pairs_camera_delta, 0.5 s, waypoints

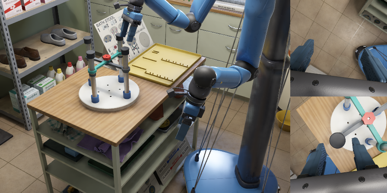R -87 -279 1644, -28 89 37, -55 -46 70, 52. L 132 119 1281, -29 83 48, 18 -45 88, 94. Base. Camera 1047, -1 -83 -56

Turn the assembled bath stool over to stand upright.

R: position x=-1 y=+2 z=-1 rotation rx=+0.0 ry=+0.1 rz=+0.0 | L: position x=-1 y=+2 z=+0 rotation rx=+0.1 ry=+0.0 rz=-0.1 | base forward=+42 left=+74 turn_left=-11.0
